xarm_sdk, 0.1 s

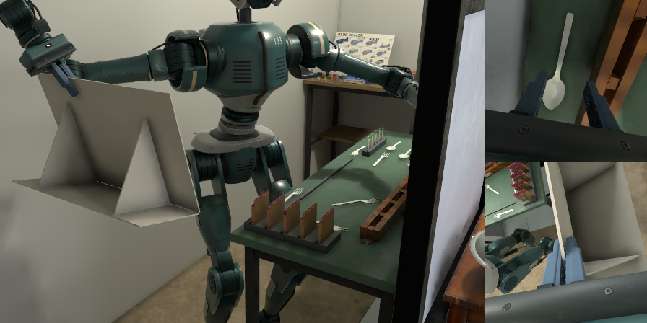R 259 -557 392, 37 46 -81, 48 -84 -26, 3. L 493 349 56, 5 -9 -99, -87 -50 0, 47. Base. Camera 1429 -716 623, -84 42 -34, 45 89 -1
right.set_servo_cartesian([258.9, -556.9, 392.2, -162.2, -31.7, 19.9])
right.set_gripper_position(22)
left.set_servo_cartesian([493.4, 348.7, 55.6, 179.9, -6.0, -60.1])
left.set_gripper_position(365)
base.move(0.0, 0.0, 0.0)

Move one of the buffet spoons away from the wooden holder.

right.set_servo_cartesian([258.7, -556.7, 393.2, -162.1, -32.1, 19.8])
right.set_gripper_position(0)
left.set_servo_cartesian([494.0, 347.3, 48.6, 179.9, -6.0, -60.1])
left.set_gripper_position(319)
